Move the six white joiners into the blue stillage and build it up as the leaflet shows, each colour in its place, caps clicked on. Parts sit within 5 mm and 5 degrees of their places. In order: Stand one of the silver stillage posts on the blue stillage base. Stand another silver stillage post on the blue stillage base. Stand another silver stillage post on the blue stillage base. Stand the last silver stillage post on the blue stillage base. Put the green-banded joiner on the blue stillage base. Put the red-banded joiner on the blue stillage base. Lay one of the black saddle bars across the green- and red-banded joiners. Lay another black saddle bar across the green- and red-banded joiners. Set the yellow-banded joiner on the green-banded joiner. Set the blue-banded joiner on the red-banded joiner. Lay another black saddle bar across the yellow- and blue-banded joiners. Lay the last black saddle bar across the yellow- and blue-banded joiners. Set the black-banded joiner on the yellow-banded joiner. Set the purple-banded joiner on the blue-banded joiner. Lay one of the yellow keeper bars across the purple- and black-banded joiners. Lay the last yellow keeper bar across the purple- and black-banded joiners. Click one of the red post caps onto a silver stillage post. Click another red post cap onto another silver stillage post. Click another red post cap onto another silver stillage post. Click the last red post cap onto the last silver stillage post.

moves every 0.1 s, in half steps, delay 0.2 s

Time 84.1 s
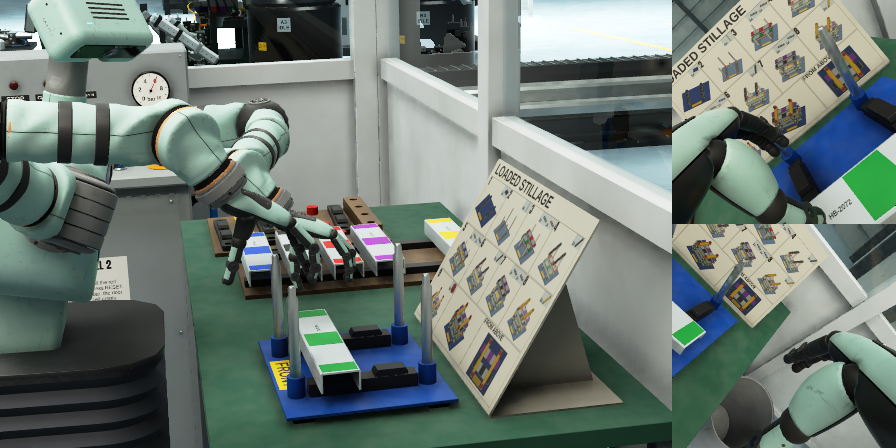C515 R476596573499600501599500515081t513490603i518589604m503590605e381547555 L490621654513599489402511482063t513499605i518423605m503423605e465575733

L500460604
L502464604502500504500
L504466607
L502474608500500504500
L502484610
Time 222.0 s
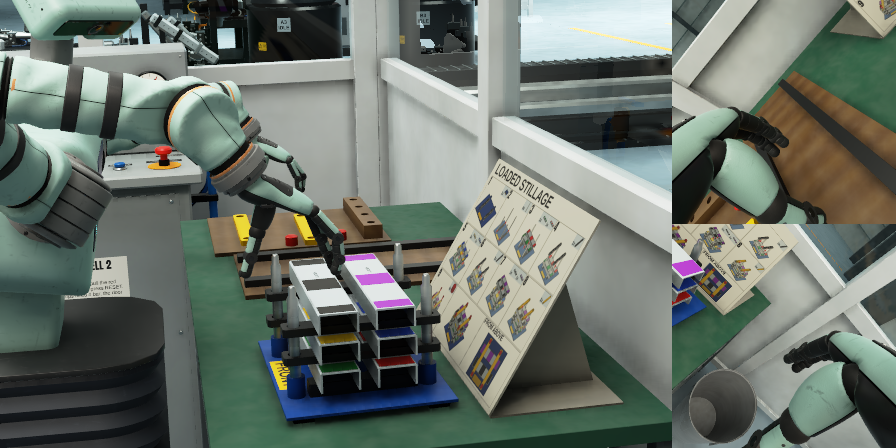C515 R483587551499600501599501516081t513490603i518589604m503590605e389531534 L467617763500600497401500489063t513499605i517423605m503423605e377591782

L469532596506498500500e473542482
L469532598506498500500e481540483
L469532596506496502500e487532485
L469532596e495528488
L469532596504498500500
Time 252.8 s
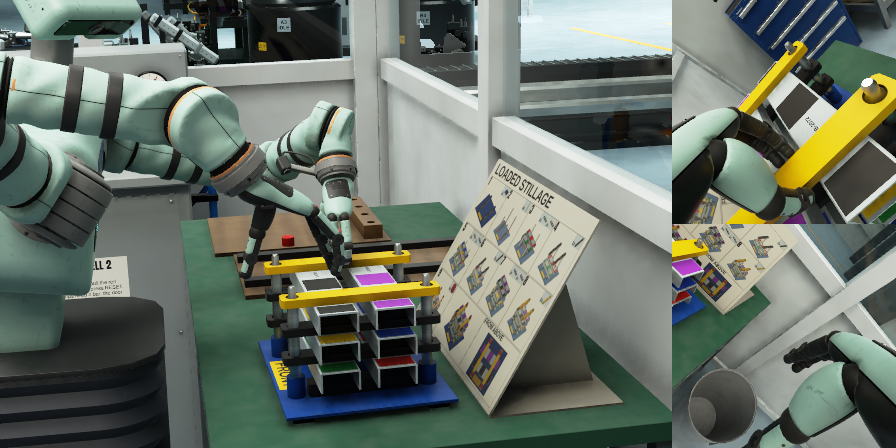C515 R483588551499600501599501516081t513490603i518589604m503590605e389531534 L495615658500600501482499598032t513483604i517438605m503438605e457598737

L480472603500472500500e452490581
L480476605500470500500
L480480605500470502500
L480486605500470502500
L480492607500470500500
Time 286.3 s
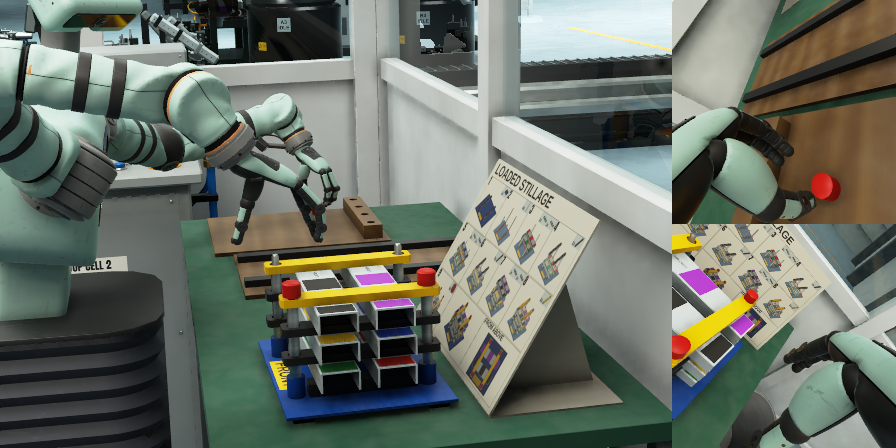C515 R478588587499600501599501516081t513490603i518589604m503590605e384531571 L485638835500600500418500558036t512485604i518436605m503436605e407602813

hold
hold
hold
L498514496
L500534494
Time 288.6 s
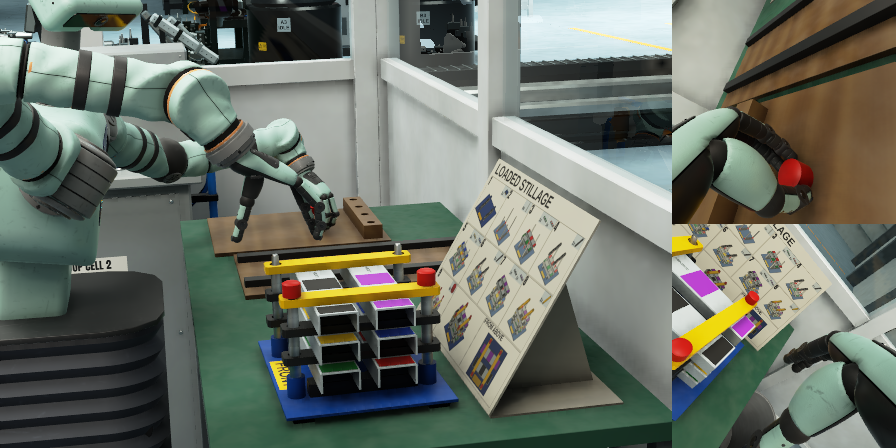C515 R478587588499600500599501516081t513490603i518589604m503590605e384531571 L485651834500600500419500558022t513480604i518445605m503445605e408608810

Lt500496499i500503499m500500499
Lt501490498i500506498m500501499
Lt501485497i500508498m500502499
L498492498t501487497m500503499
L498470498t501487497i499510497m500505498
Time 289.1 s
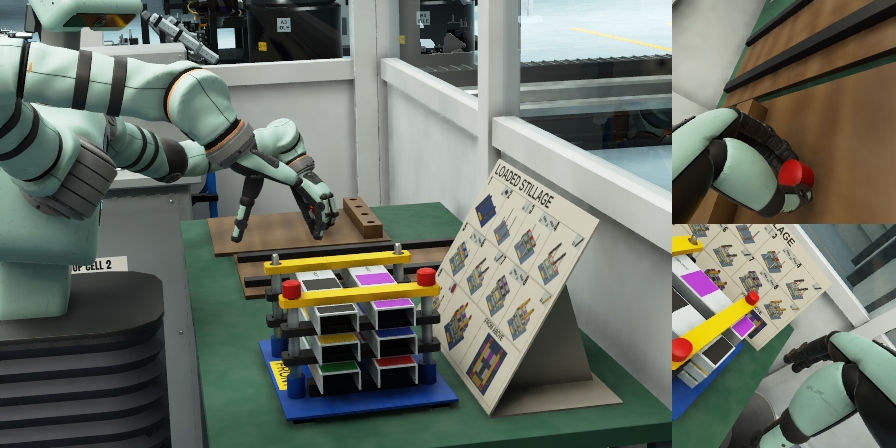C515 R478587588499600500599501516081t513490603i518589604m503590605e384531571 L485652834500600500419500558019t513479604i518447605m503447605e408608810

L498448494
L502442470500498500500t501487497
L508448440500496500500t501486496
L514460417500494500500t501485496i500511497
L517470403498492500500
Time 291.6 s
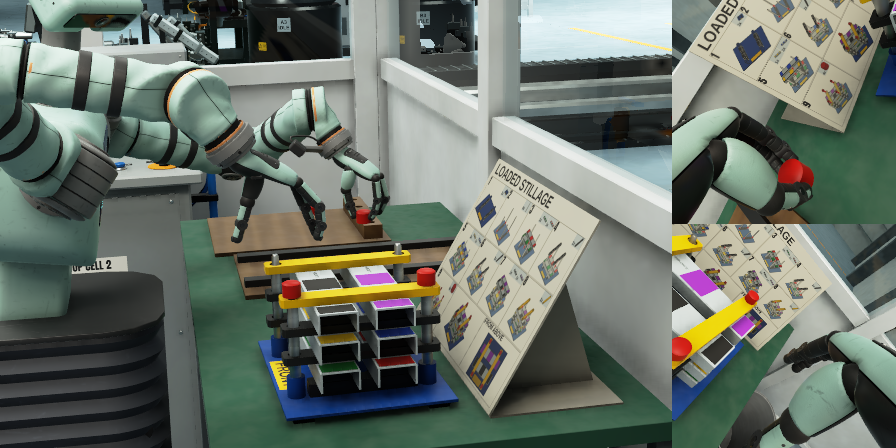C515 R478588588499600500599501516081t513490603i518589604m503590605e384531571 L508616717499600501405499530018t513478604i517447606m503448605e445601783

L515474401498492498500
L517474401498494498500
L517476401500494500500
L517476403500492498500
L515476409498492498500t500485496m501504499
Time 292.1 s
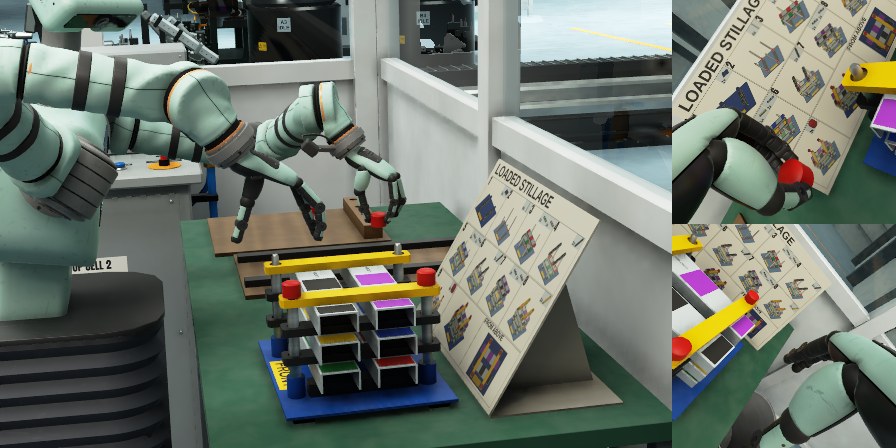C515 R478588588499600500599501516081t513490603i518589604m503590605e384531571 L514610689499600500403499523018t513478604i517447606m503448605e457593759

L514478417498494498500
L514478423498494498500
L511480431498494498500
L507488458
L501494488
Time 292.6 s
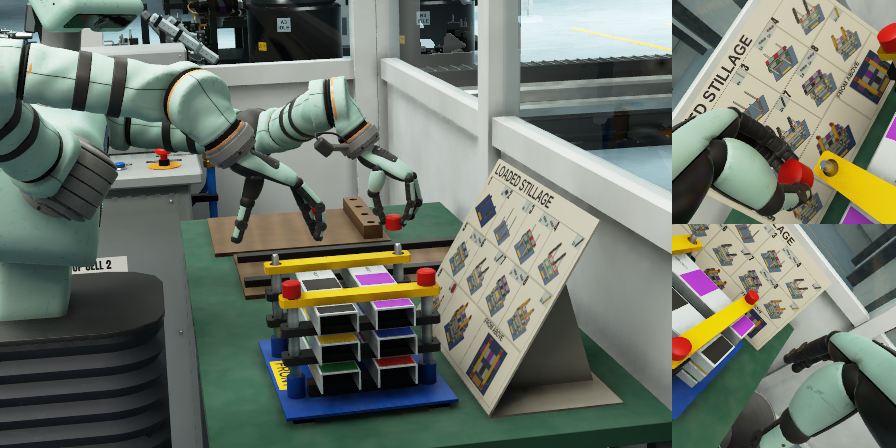C515 R478588587499600500599501516081t513490603i518589604m503590605e384531571 L518605664499600501401499516018t512478604i517447605m503448605e460582733

hold
hold
hold
hold
L496508502496500500500
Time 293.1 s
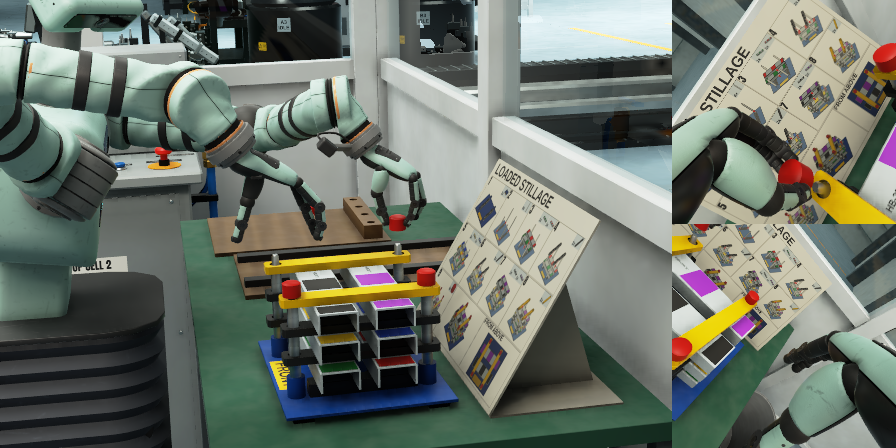C515 R478588588499600500599501516081t513490603i518589604m503590605e384531571 L519604661500600500401500516018t512478604i517447605m503448605e459580727

L496518504494500500500
L497520508494500500500
L497518508494500498500
L498518504
L498516502
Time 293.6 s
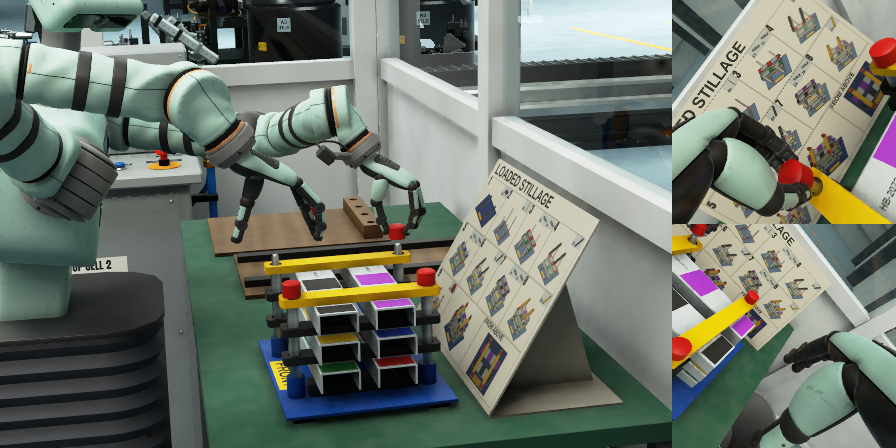C515 R478588588499600501599501516081t513490603i518589604m503590605e384531571 L519608661501600496401501516018t512478604i517447605m503448605e459583729

hold
hold
hold
hold
hold
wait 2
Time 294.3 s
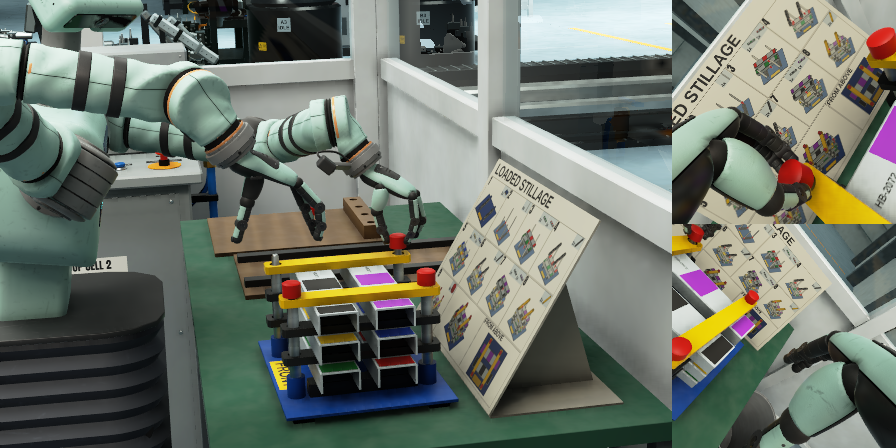C515 R478588588499600501599501516081t513490603i518589604m503590605e384531571 L519611661501600496401502516018t512478604i517447605m503448605e459586730

hold
L496504504t502478492i500515494m500507497
L496512504t503474490i500518493m500508496
L498510502t503473489i499519492m501509496
L498508502t503473490
L496508502
L498510502
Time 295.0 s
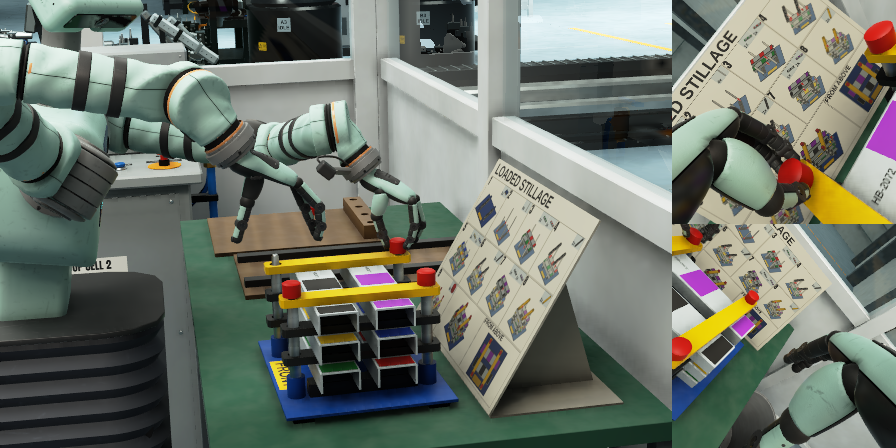C515 R478587588499600501599501516081t513490603i518589604m503590605e384531571 L519613661501600495401502516017t512477604i517448605m503448605e459587730

L498514502
L500516504
L500516504
hold
hold
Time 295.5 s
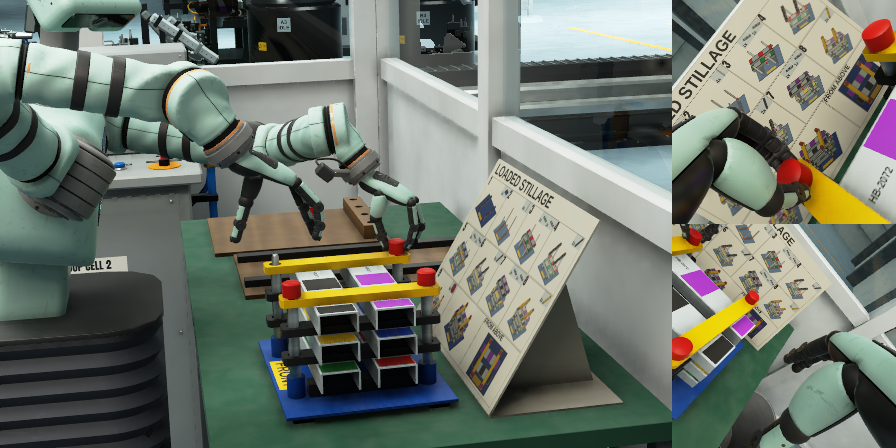C515 R477587588499600501599500516081t513490603i518589604m503590605e384531571 L519614661502600495401502516017t512478604i516448605m504448605e458587730

L498502502t502486496i501510497m500505498
L498492502t500499500i500501500m500501500
L498492502t500501500i500499500m500499500
Lt500501500i499498500m500498500
L496494502500500500500t500501500i499498500m500497500
L496492504t500502500i499498500m500497500
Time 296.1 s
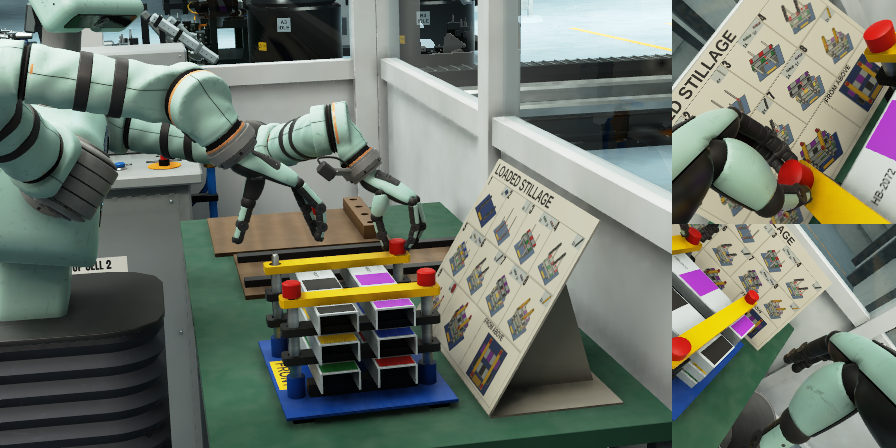C515 R478588587499600501599501516081t513490603i518589604m503590605e384531571 L519614661501600496401502516021t512480604i516446606m503447605e459587730

L495480512t500507500i500490500m500490500
L494472528502500500500t501506500i501491500
L488484557t501503500i502494500m500494500
L481502589504498500500m500498500
L478512603506498500500t500499500
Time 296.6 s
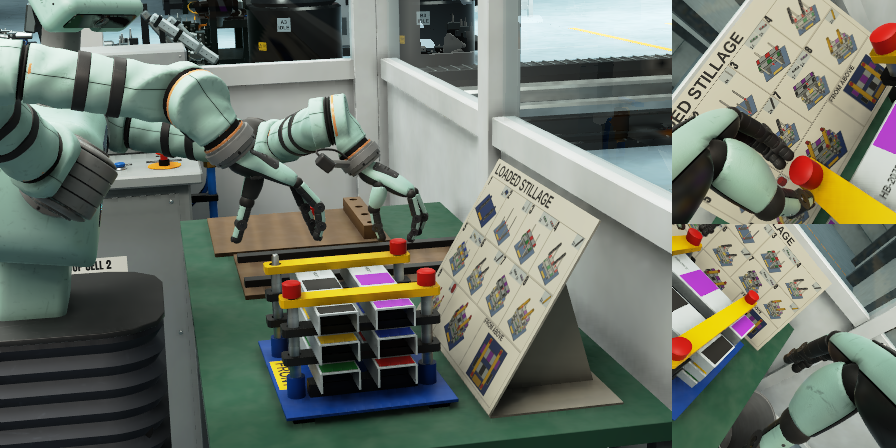C515 R478588587499600501599501516081t513490603i518589604m503590605e384531571 L518610665501600496401502516036t512486605i516437606m503437605e459587737

L478514603506500500500
L479514601506500500500
L479514601506498500500
L481514601508498501500
L480512603
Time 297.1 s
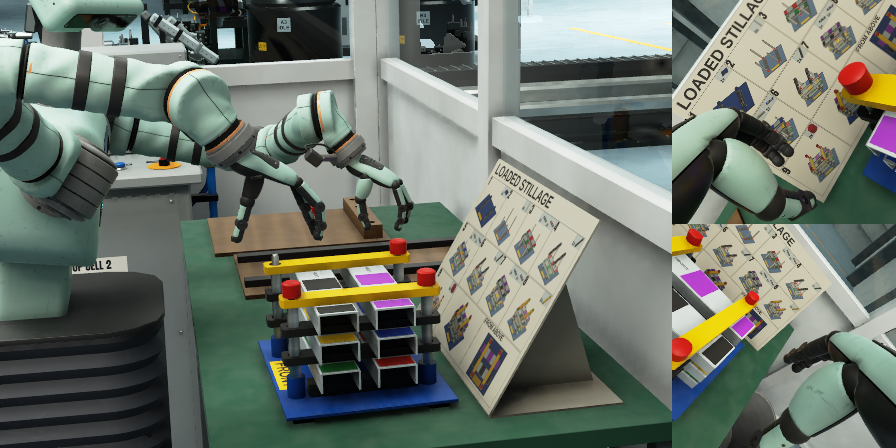C515 R478587588499600501599501516081t513490603i518589604m503590605e383531571 L514613690502600500401502515036t513485605i517436606m503437605e457595756

L478512603506500502500
L478514603508500503500
L480514603506498500500
L480514603506498500500
L478514603506500500500
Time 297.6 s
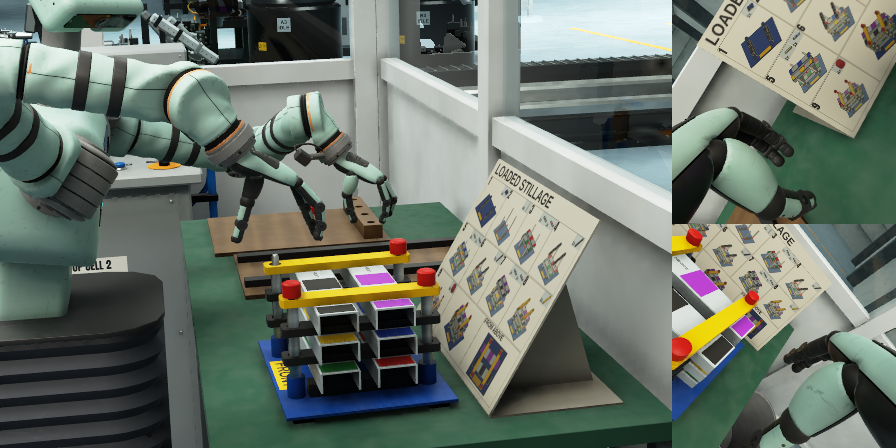C515 R478587588499600501599501516081t513490603i518589604m503590605e384532571 L509617718502600506401501514036t513485605i517436606m503437605e448599779

L479514601506500500500
L481514601506498500500
L481514601506498500500
L479514601506498500500
L481514601506498500500
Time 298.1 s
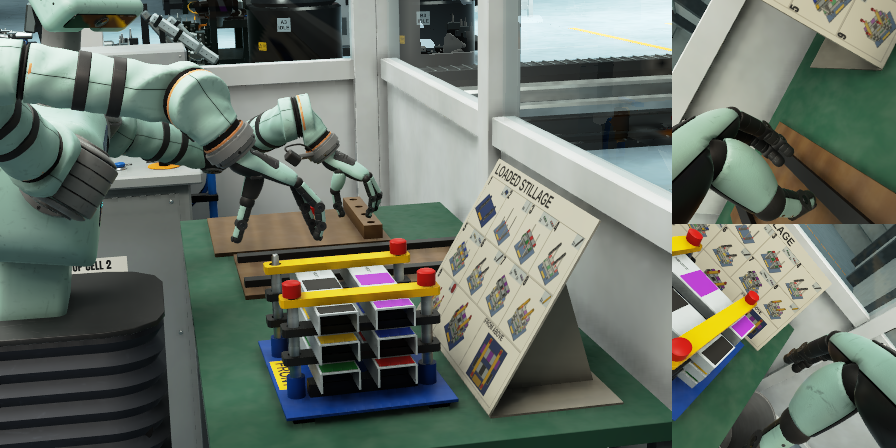C515 R478587588499600501599501516081t513490603i518589604m503590605e384532571 L503622749503599511401501513036t513485605i517436606m503437605e429601801

L481512601506500500500e437498538
L481512601506500500500
L479514601506498500500
L479514599506498500500
L481514599506498498500
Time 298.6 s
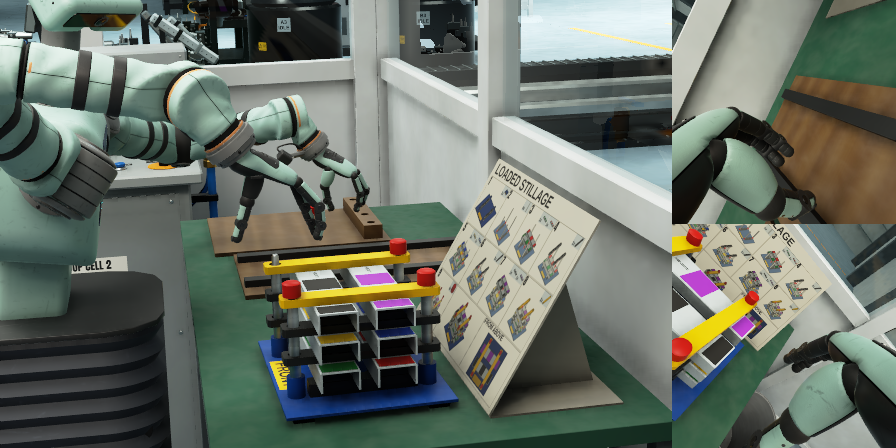C515 R478587588499600501599501516081t513490603i518589604m503590605e384531571 L499626774503599516401500513036t513485605i517436606m503437605e414600811

L481514599506500498500
L481514599506500500500
L481512599508498501500e461494511
L479512599508498499500e465498508
L479514599506498498500
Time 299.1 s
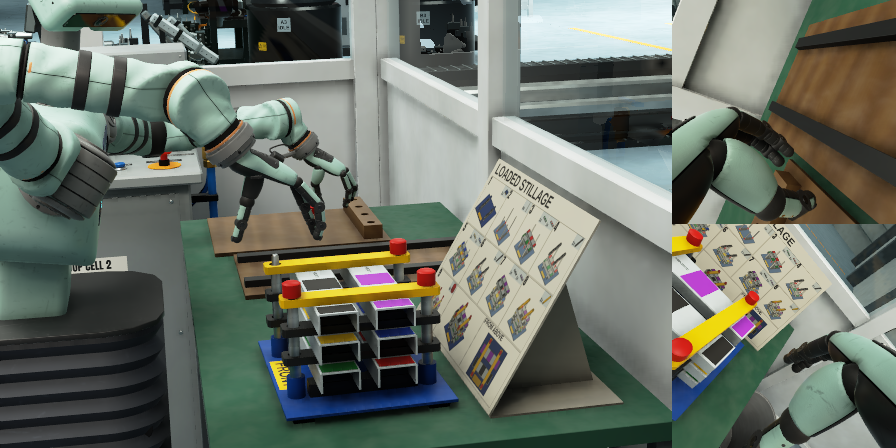C515 R478587588499600501599501516081t513490603i518589604m503590605e384531571 L493631805503598521401500512036t513485605i517436606m503437605e397595817

L481514599506498500500
L481514599506498500500
L481512599506500498500
L479512599506500498500
L481512597508498499500
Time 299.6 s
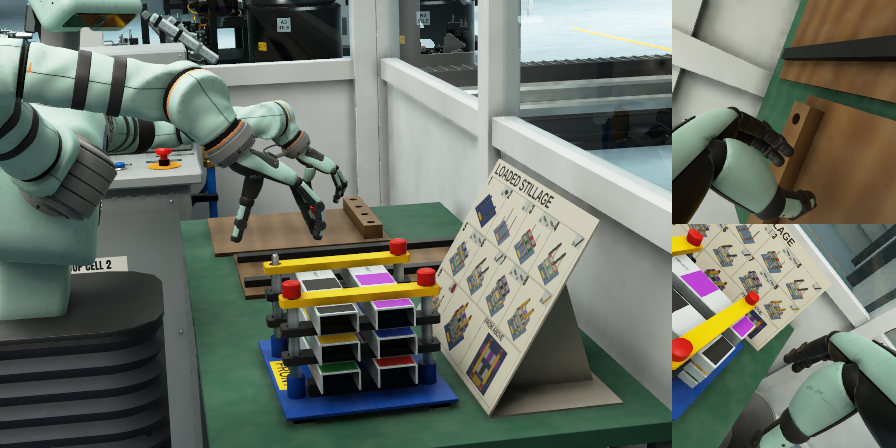C515 R477587588499600501599501516081t513490603i518589604m503590605e384531571 L488635830503597526401500511036t513485605i517436606m503437605e391594818

L481514595508498501500
L481512589506498500500
L484510583506498498500
L484508579506500498500
L485508573506500500500
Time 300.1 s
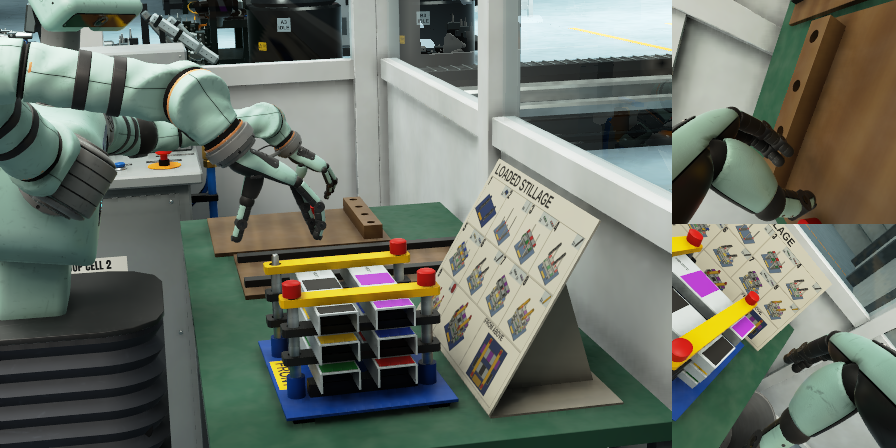C515 R478587588499600500599501516081t513490603i518589604m503590605e384531571 L483640858503595530401500510036t513485605i517436606m503437605e393596818

L491504543
hold
hold
hold
hold
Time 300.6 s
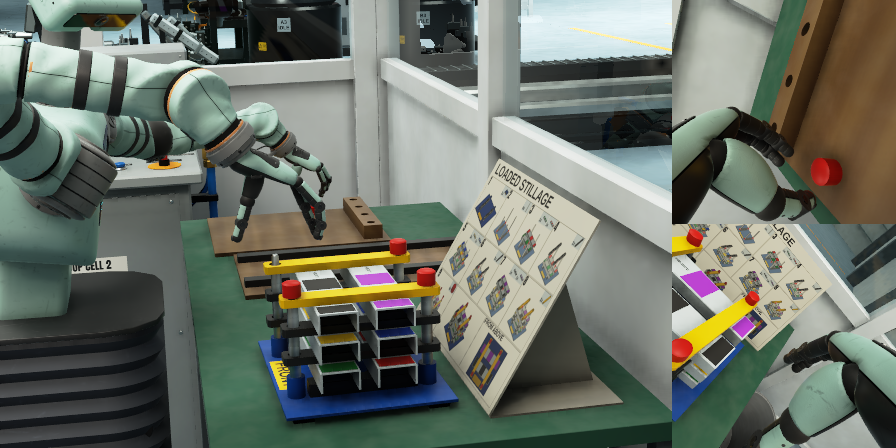C515 R478587588499600500599501516081t513490603i518589604m503590605e384531571 L480642873503594533401500510036t513485605i517436606m503437605e400598816

hold
L500496496
L502496494
L500496496
hold
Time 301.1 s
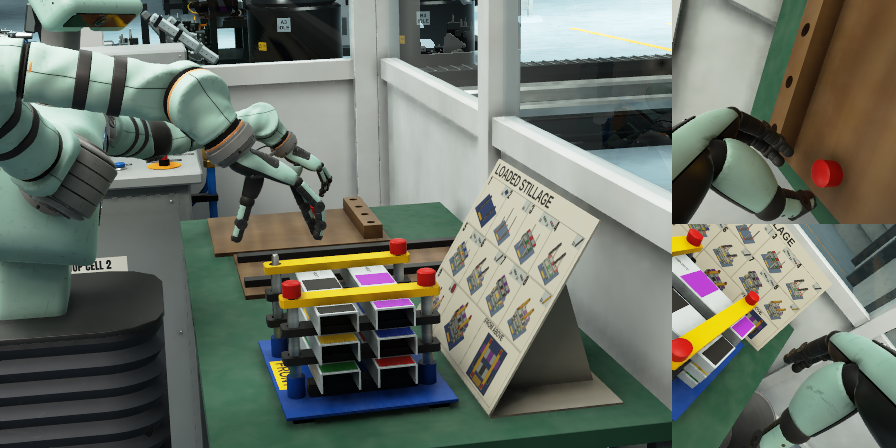C515 R478587588499600500599501516081t513490603i518589604m503590605e384531571 L481642872503594534401500510036t513485605i517436606m503437605e400598816

hold
L498518500
L498540500
L500542498
L500534498
L498518500
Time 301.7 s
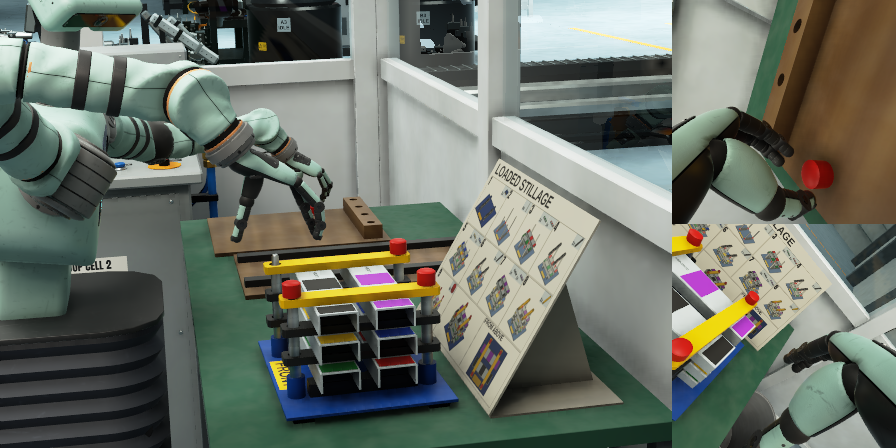C515 R478587588499600500599501516081t513490603i518589604m503590605e384531571 L481648872503594534401500510036t513485605i517436606m503437605e402601815

hold
hold
hold
L498496498
Lt500495500i501506500m500505500
hold
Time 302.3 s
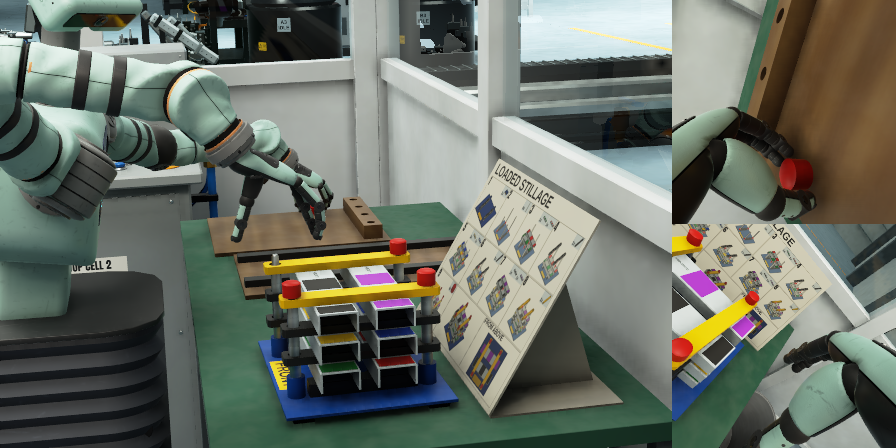C515 R477587588499600500599501516081t513490603i518589604m503590605e384531571 L481652872503594534401500510036t513485605i517436606m503437605e403602814

Lt500495500i500507500m500505500
Lt500495500i500507500m500505500
Lt500496500i500507500m500505500
Lt500495500i500507499m500505500
Lt500501500i500501499m500505500
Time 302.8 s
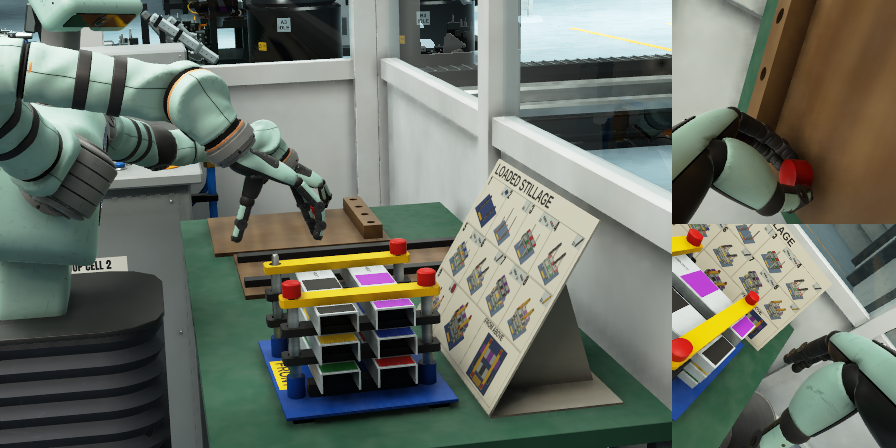C515 R478587588499600500599501516081t513490603i518589604m503590605e384531571 L481652872503594534401500510022t513479605i518445606m503444605e403602814

Lt501495499i500505499m500500499
Lt501488497i499508498m500501499
Lt502482495i499511497m500502498
L498482498m500504498
L498456498i499512496m500505498
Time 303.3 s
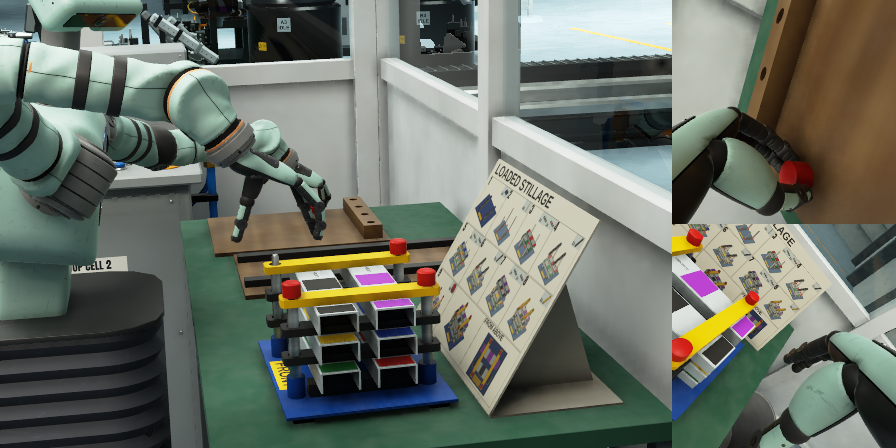C515 R478587588499600500599501516081t513490603i518589604m503590605e384531571 L481652872503594534401500510019t512479605i518448606m503446605e403602814

L497440484
L495440456500502500500
L493448427500506498500t502484496
L495458407500508498500
L495464397498508500500
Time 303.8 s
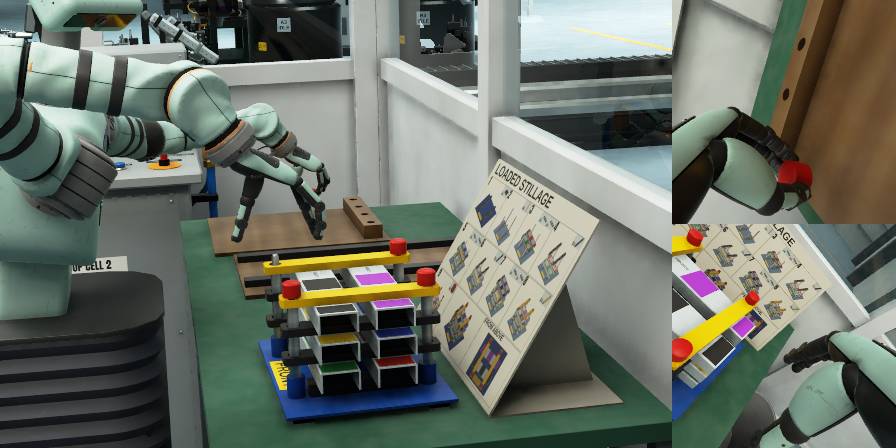C515 R478587588499600500599501516081t513490603i518589604m503590605e384531571 L481640866504594534401500511018t512478604i518448606m503446605e396598817

L494466393498508502500
L494468393498510500500
L494468393498510500500
L494466395498508500500
L494466395496508500500
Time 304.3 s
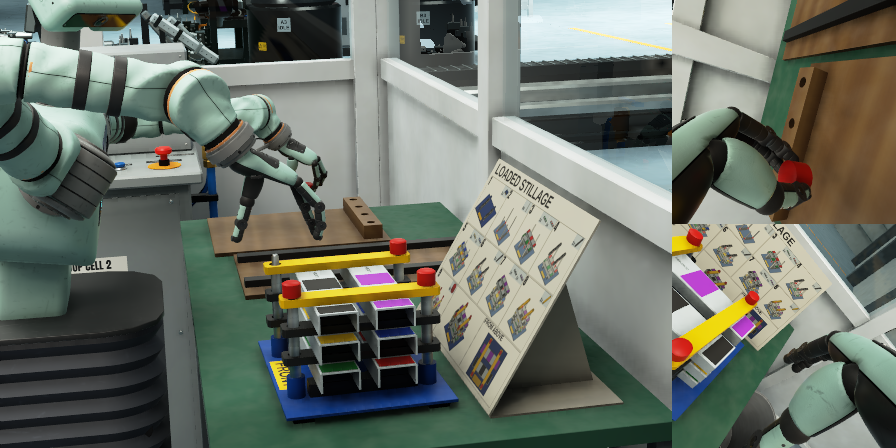C515 R478587588499600500599501516081t513490603i518589604m503590605e384531571 L479630835507593535402500519018t512478605i518448606m503446605e381587820

L494466395496510500500
L496464395498510500500e510486501
L496466395498508502500e518492501
L494466395498508502500e528492500
L494466395498508500500e534498498
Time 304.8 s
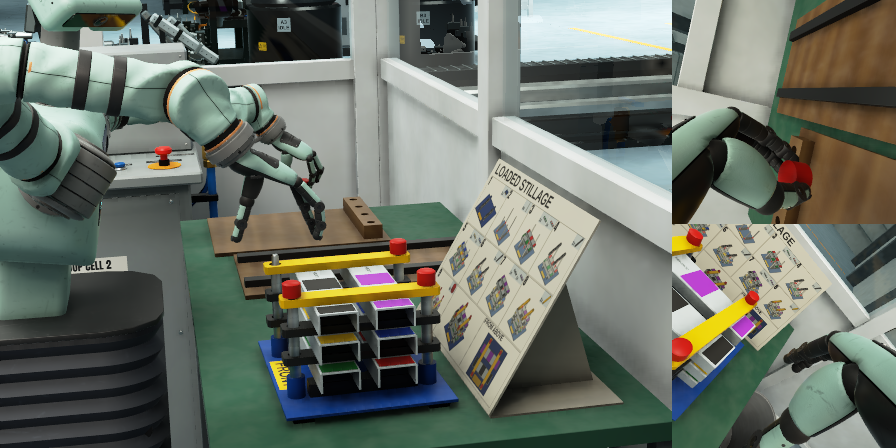C515 R478587588499600500599501516081t513490603i518589604m503590605e384531571 L478622809509594534403500526018t512478605i518448606m503446605e381581821

L494466395498508500500
L493464397498510500500
L493466397498510500500
L495466397498508500500
L496466395498508500500
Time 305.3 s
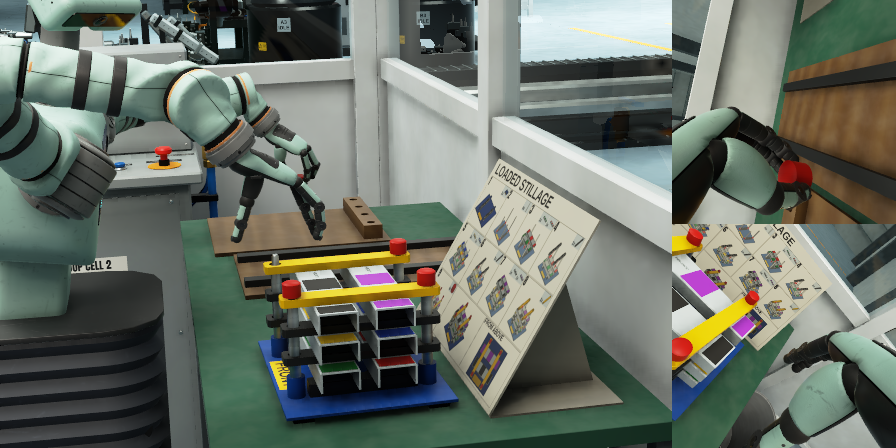C515 R477587588499600500599501516081t513490603i518589604m503590605e384531571 L477613778512594533406500534018t512478605i518448606m503446605e395581820

L496466395500508500500
L493466397500508500500
L493466399498508500500e598492455
L493466397498508500500e598486447
L493468397498508500500
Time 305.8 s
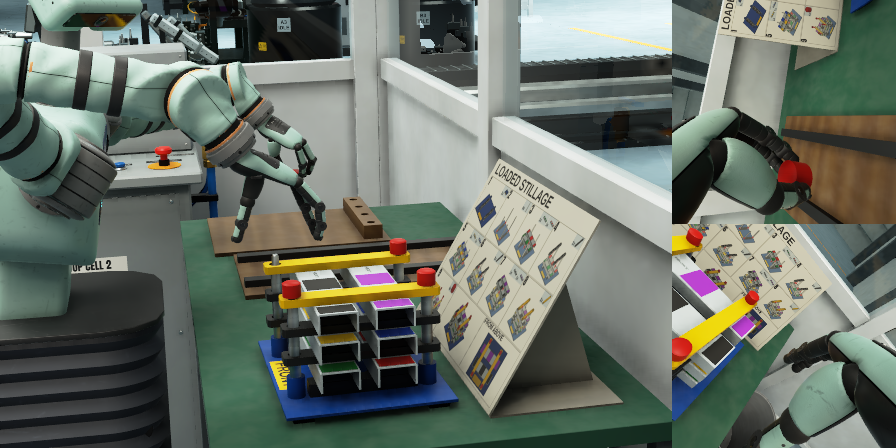C515 R478587588499600500599501516081t513490603i518589604m503590605e384531571 L476605752514594532408500540018t512478605i518448606m503446605e415581814

L493470397498510500500
L493476397498510500500
L494482395498508500500e576468415
L492486395500508500500e571476409
L492492395500508500500
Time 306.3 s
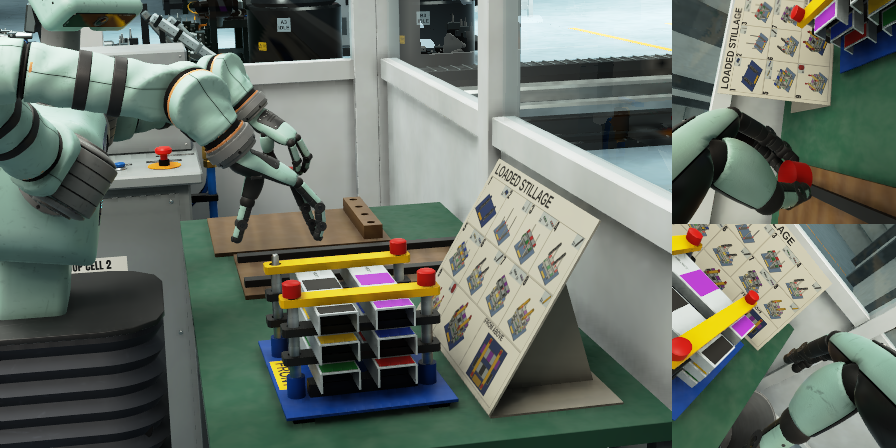C515 R478588588499600500599501516081t513490603i518589604m503590605e384531571 L475598723516594531412500547018t512478605i518448606m503446605e440573796

L494498395498508500500
L492504395496510500500
L491508397496510500500e533510404
L493512397498508500500e527516402
L493514397498508500500e519518401
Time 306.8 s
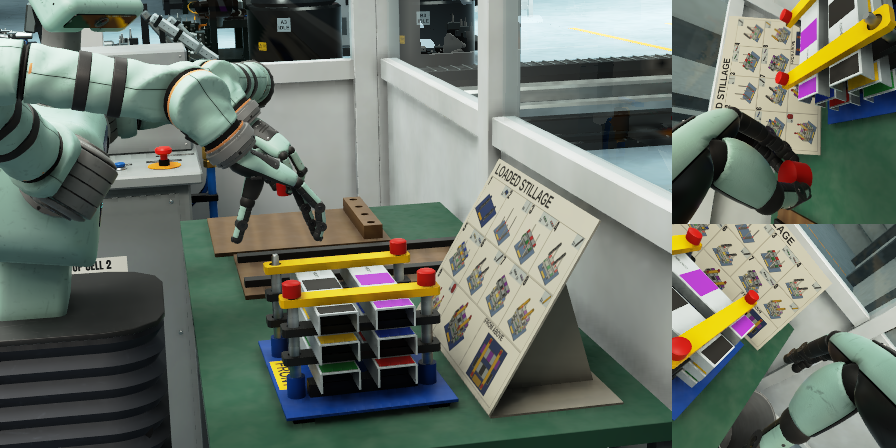C515 R478588587499600500599501516081t513490603i518589604m503590605e384531571 L474598693518594530416500554018t512478605i518448606m503446605e456565769

L493514397498510500500e511520405
L493514401498510500500e503522408
L495512405496508498500e498524416
L494510417496506498500t501484495m501504499e493524425
L495508431498506500500
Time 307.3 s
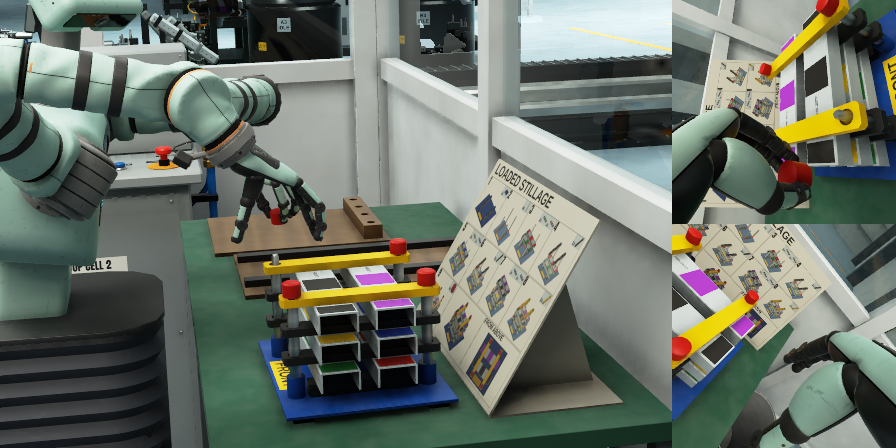C515 R478588587499600500599501516081t513490603i518589604m503590605e384531571 L473602665520594529420499560018t512478605i518448606m503446605e461568741

L497504454
L497500482496504500500
L498498500
hold
hold
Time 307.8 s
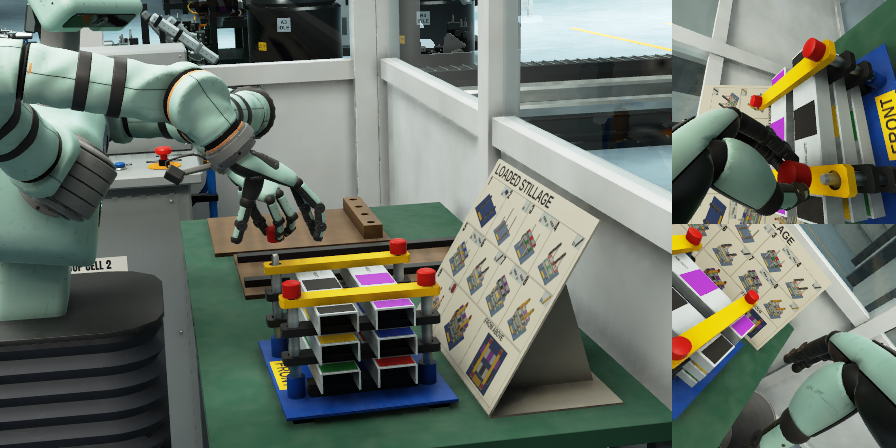C515 R478588587499600501599501516081t513490603i518589604m503590605e384531571 L472605651521594527422499563018t511477604i518448606m504446605e459572727

hold
Lt504485496
L498496504
hold
hold
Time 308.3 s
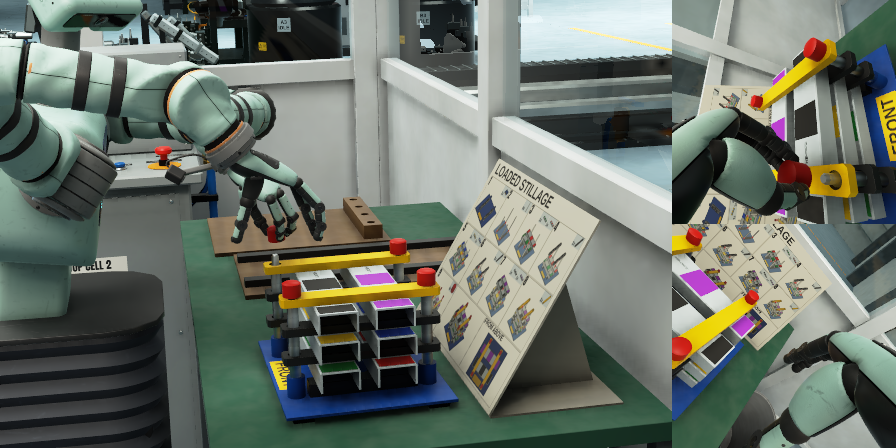C515 R478588587499600501599501516081t513490603i518589604m503590605e384531571 L472605651521594527422500563018t512477604i518448606m504446605e459572727

hold
L496498502
L496498502498500502500
L496496504487500509500
L496494504477500514500
L498494506483500511500
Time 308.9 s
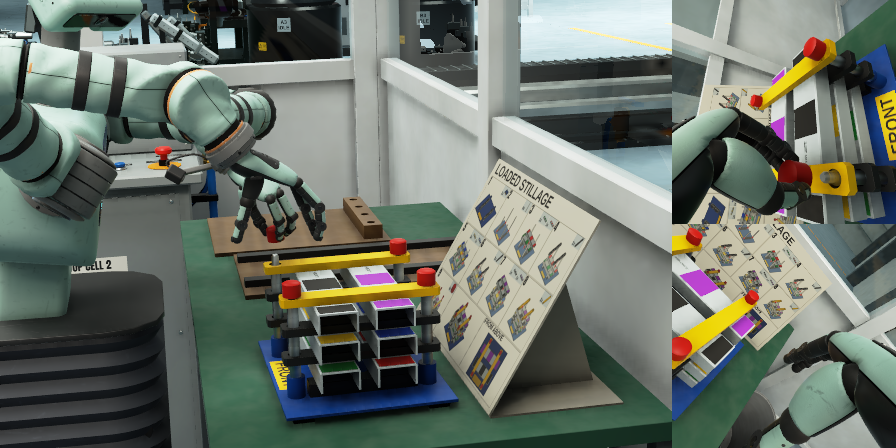C515 R478588587499600501599501516081t513490603i518589604m503590605e384531571 L472605651521594526422500563018t513477604i518448606m504446605e459572728

L498496504
hold
hold
L496516502
L498534502
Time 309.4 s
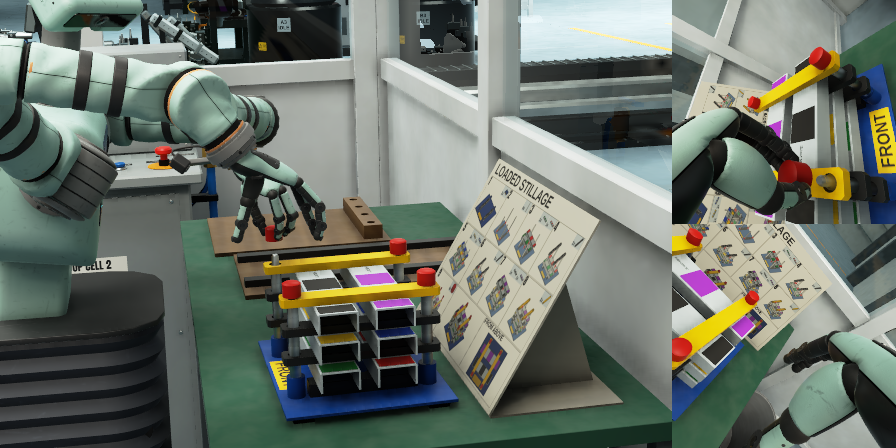C515 R478588588499600501599501516081t513490603i518589604m503590605e384531571 L472604651514598515422501563018t513477604i518448606m504446605e460576732

L498530502
L498520502
L498510502
hold
hold
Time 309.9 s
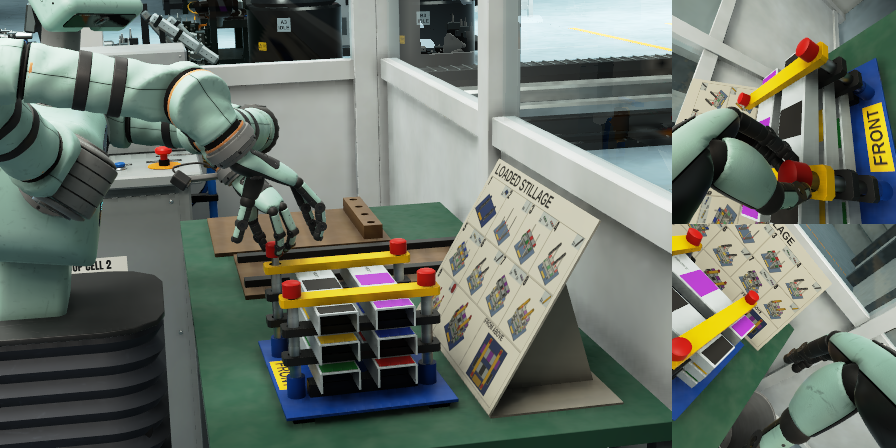C515 R478588588499600501599501516081t513490603i518589604m503590605e384531571 L472611651514598516422501563018t513477604i518448606m504446605e460580732

L498504502t502481494i500514495m500505499
L498510502t503474490i499518492m500507497
L498510502t503473489i499519492m500508497
L498508502t504473489i498519492m500509497
L498508502
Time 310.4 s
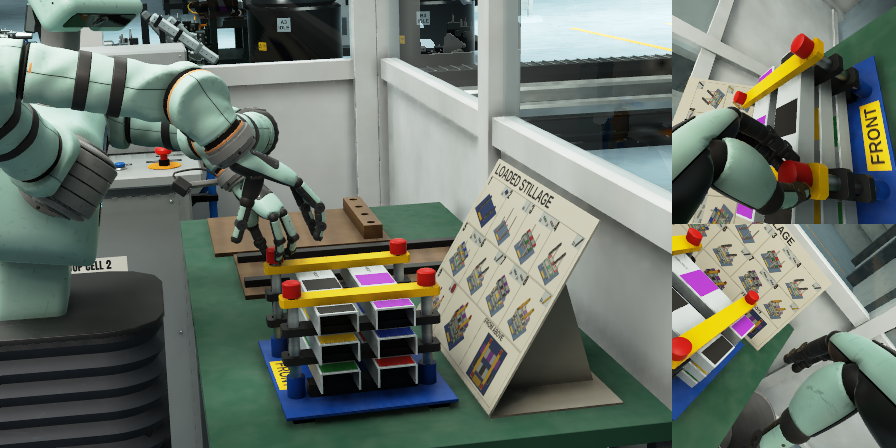C515 R478588588499600501599501516081t513490603i518589604m503590605e384531571 L472614651514598516422501563017t512477604i518448605m503446605e460582733

L498510502
L498512504
L500514504
Li504520492
hold
